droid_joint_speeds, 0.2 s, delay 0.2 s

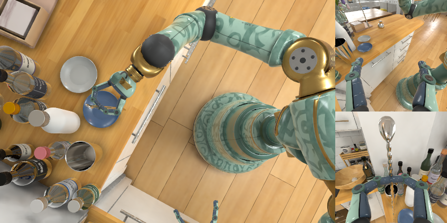R joints 53 43 -14 110 -124 58 -80, 506 -189 1320, 89 43 -12, 44 -90 0, 0, tips 0 -4 82, 0 5 83. L joints 41 42 -19 107 -66 82 -139, 367 93 1178, -6 -92 -39, -100 7 -2, 83, tips 0 50 96, 0 -49 97. Torso joints 496. Camera 381 -98 1950, -2 -7 -100, -96 28 0

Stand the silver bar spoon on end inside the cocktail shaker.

[0.00, -0.42, -0.11, -0.20, -0.69, -0.26, 0.16, 1.00, 0.000, 0.000, 0.000, 0.000, 0.000, 0.000, 0.00, 0.00, 0.00, 0.00, 0.00, 0.00, 0.00, 0.00, 0.000, 0.000, 0.000, 0.000, 0.000, 0.000, 0.000]
